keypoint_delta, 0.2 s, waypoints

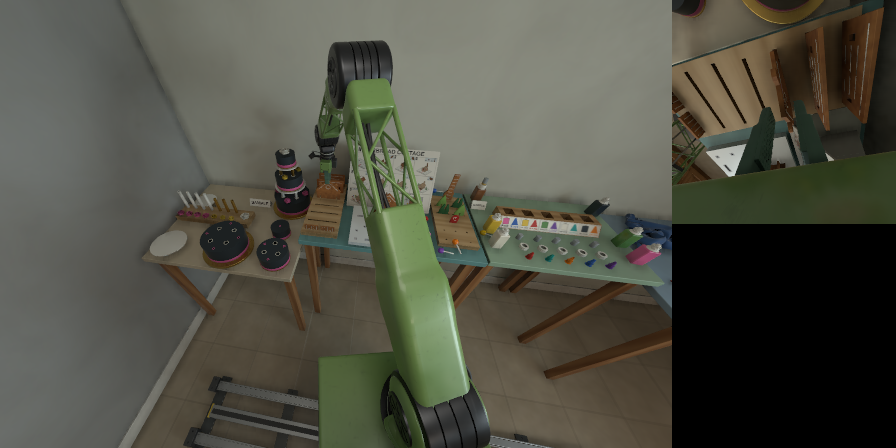R -40 656 938, 0 100 0, 16 0 99, 26. Base. Camera 1632, 0 71 70, 100 0 0

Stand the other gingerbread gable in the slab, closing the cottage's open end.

R500515500
